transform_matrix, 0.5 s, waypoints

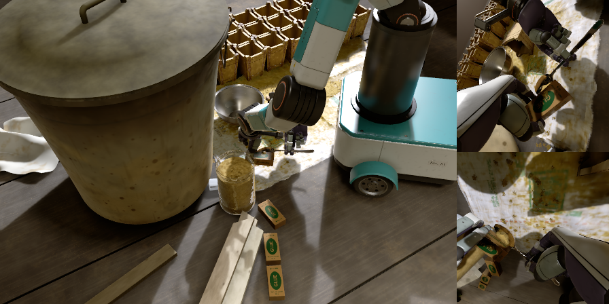R 269 109 68, -7 99 -14, 1 -14 -99, 0, tips 16 41 121, 25 54 121, 6 54 122, -8 29 64, -17 31 56. L 388 153 71, 12 26 -96, -7 97 25, 36, tips 15 -19 122, 24 -71 123, 6 -71 122, -8 -28 65, -16 -31 57. Camera 182 1193 1204, 18 -67 -72, -98 -22 -4
right matrix: 0.997 0.013 -0.073 0.269 0.074 -0.143 0.987 0.109 0.002 -0.990 -0.144 0.068; gripper: 0.000; thumb: 0.016 0.041 0.121; index: 0.025 0.054 0.121; middle: 0.006 0.054 0.122; ring: -0.008 0.029 0.064; little: -0.017 0.031 0.056
left matrix: -0.991 -0.067 0.118 0.388 -0.035 0.965 0.258 0.153 -0.132 0.252 -0.959 0.071; gripper: 0.036; thumb: 0.015 -0.019 0.122; index: 0.024 -0.071 0.123; middle: 0.006 -0.071 0.122; ring: -0.008 -0.028 0.065; little: -0.016 -0.031 0.057

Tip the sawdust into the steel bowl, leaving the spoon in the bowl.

right matrix: 0.997 0.044 -0.061 0.266 0.064 -0.060 0.996 0.110 0.040 -0.997 -0.063 0.079; thumb: 0.017 0.052 0.116; index: 0.023 0.048 0.120; middle: 0.005 0.050 0.120; ring: -0.008 0.029 0.063; little: -0.017 0.031 0.057
left matrix: -0.991 -0.067 0.117 0.386 -0.035 0.966 0.258 0.153 -0.130 0.251 -0.959 0.084; gripper: 0.022; thumb: 0.016 -0.030 0.119; index: 0.023 -0.063 0.122; middle: 0.006 -0.067 0.121; ring: -0.008 -0.028 0.063
